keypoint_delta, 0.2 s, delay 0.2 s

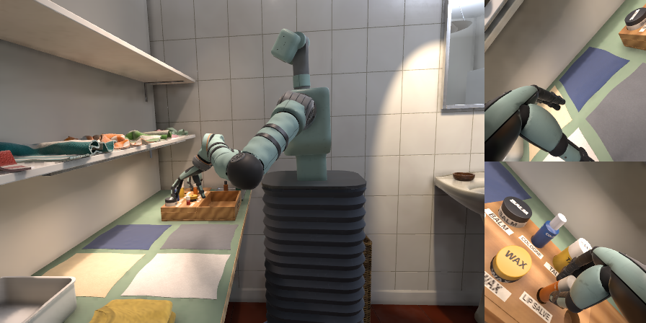R -248 324 1469, -2 100 1, -99 -2 12, 15, tips 13 25 104, 18 53 105, 3 54 106. L -195 255 1019, 0 100 0, 100 0 -9, 81, tips 13 10 103, 18 -89 104, 3 -90 105. Base. Camera 438, -1 14 99, 100 4 0

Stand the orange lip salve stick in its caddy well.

R501510500483500502513501498t501509497i500495498m500495498 L500500500500500500500500500
